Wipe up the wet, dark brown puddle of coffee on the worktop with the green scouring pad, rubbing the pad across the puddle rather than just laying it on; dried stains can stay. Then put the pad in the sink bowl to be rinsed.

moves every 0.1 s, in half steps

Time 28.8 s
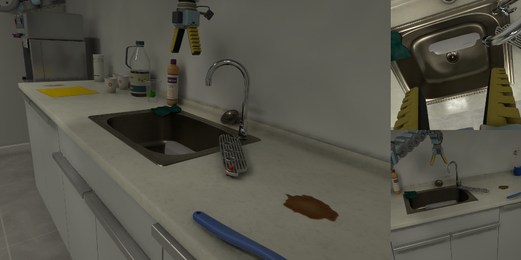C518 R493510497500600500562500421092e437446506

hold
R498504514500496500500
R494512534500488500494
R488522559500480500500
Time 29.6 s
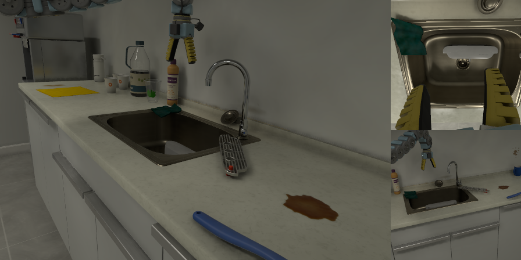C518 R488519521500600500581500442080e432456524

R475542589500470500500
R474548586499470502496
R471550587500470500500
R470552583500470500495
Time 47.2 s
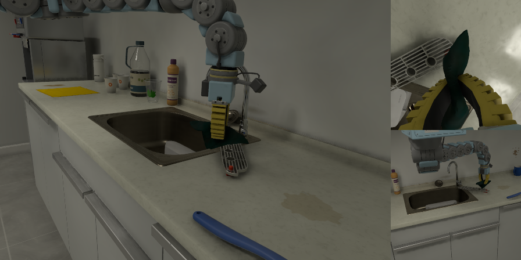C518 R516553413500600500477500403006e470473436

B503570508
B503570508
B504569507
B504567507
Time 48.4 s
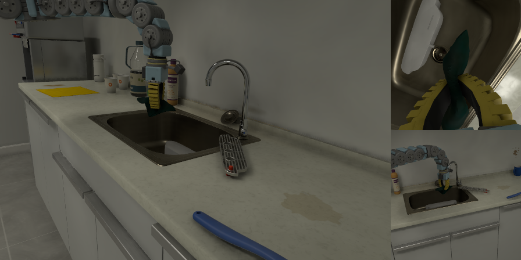C518 R471553481500600500482500402006e422473503

B502517502
B500510501
hold
hold
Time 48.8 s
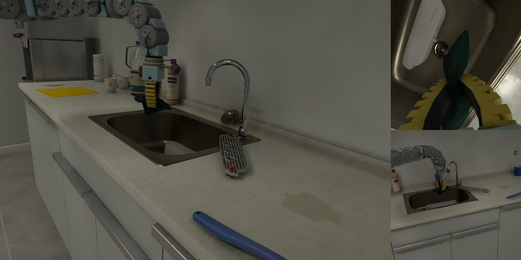C518 R469553484500600500482500402006e419473508

hold
hold
hold
hold
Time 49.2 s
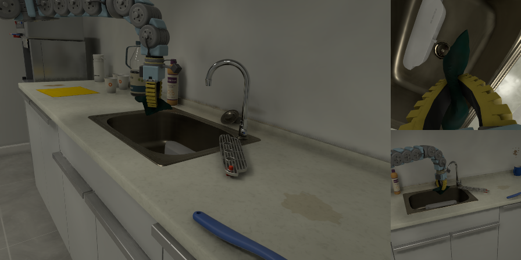C518 R469553484500600500482500402006e419473507

R500522500500506500500
R500548500501512498500
R499572498499518498500
R498588499499522498500
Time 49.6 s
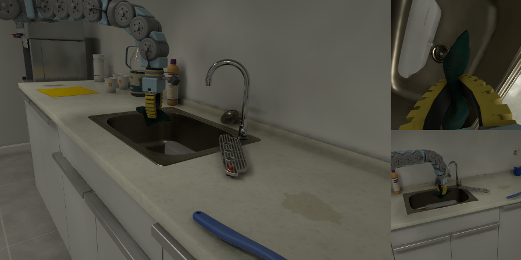C518 R469565484501600499472500404006e420478507

R499598502501524496500
R498600499502524494500
R499600498500526494500
R500598500500526494500
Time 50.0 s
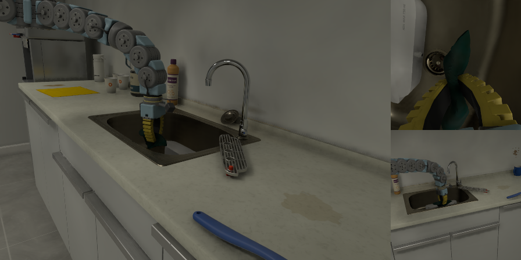C518 R469588484503600499455501411006e421493504

R501594498499522496500
R501584498501518496500
R501572498501510496500
R498560499501504496500
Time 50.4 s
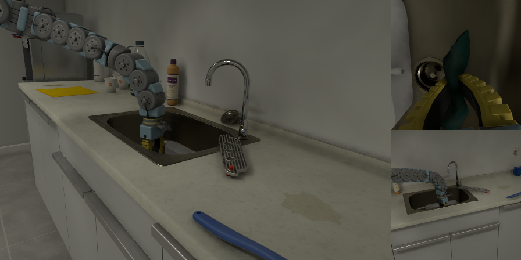C518 R469605484504600499445501416006e420510502

R498548499
R502536501
R500524500
hold
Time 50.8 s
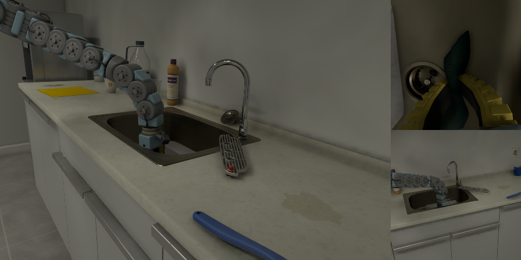C518 R469612483505600499445502416005e418519499

hold
hold
R500500500500500500540
R499500502500500500540
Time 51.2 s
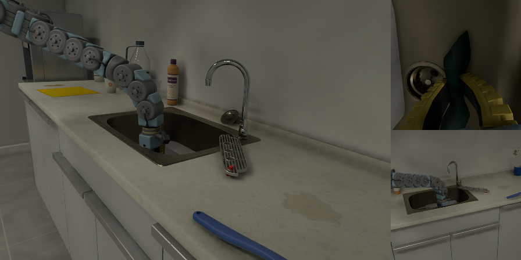C518 R469612484505600499445502416019e418519499

R500500500500500500540
R500500500500500500538
hold
hold
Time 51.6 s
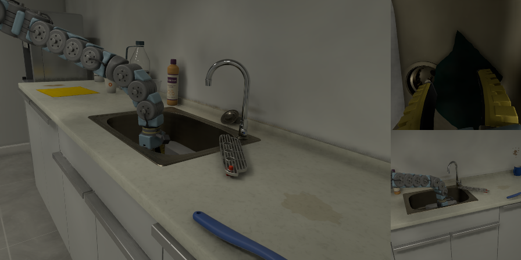C518 R469612484505600499445502416067e418519499

hold
R500486500
R502464501
R502438501499500502500
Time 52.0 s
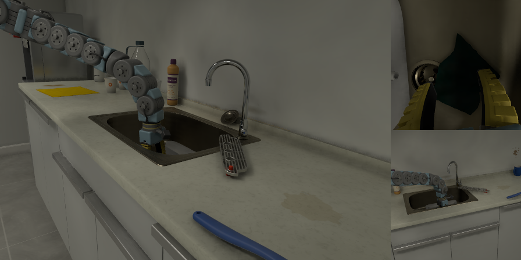C518 R469606484506600499445503416067e418515501

R498418499
R498406501501500504500
R499400502500500506500
R499400498
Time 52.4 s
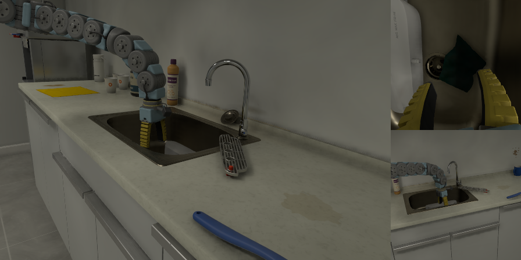C518 R469585484504600500445502416067e419498505

R498402499500500506500
R498404499
R501404496
R501418498499500504500
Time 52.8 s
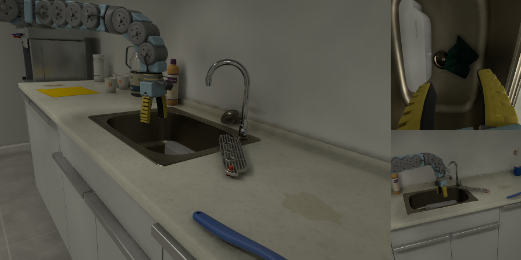C518 R469564484502600500445502416067e418485507

R497444497
R499466498499500504500
hold
hold
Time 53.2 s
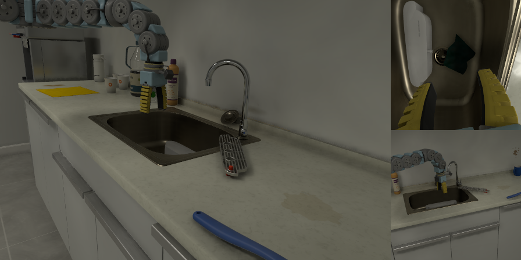C518 R469558484501600500445500416067e418481508

R501502498
hold
hold
hold
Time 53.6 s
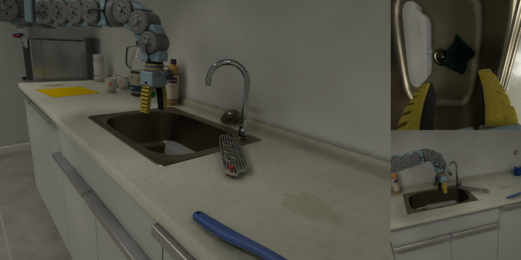C518 R469558484500600500445500416067e418481508

hold
hold
hold
hold
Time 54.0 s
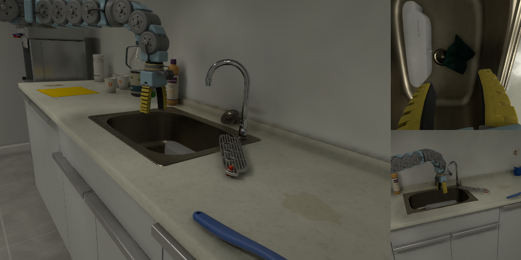C518 R469558484500600500445500416067e418481508

hold
hold
hold
hold
